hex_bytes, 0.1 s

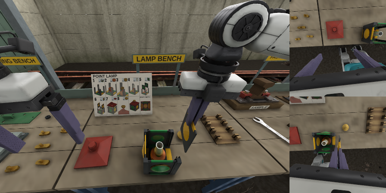R 156 264 209, 0 100 1, 99 0 -13, 3. L -233 229 121, 0 100 0, 99 0 15, 128. Base. Head -9 37. Camera 545, 0 61 80, 100 0 0

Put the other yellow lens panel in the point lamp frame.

7DF7AA80480280579DFF1800800800800800800000800800800800800
